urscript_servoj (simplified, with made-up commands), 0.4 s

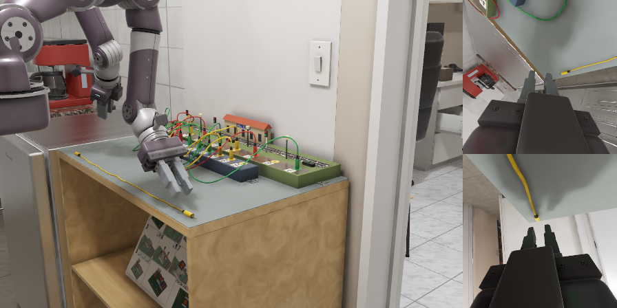R joints -8 56 21 113 -92 48 14, 347 -314 52, 2 -75 -66, 100 3 0, 21. L joints -17 14 57 88 -62 42 18, 411 221 139, 15 58 -80, -76 -45 -46, 21. Torso joints 821. Base. Camera -167 -1174 408, 58 77 -27, 80 -61 -1
right: servoj([-0.1456, 0.9858, 0.3606, 1.9658, -1.6105, 0.8382, 0.2364])
right: rq_move(199)
left: servoj([-0.2945, 0.2413, 0.9917, 1.5354, -1.0813, 0.7387, 0.3221])
left: rq_move(198)
set_torso([0.821])
set_base([0.000, 0.000, 0.0000])

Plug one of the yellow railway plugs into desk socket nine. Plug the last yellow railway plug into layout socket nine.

right: servoj([-0.1457, 0.9624, 0.4238, 1.9183, -1.6040, 0.8377, 0.2263])
left: servoj([-0.3974, 0.4943, 0.9110, 1.5740, -1.0627, 0.8552, -0.0342])
set_torso([0.824])
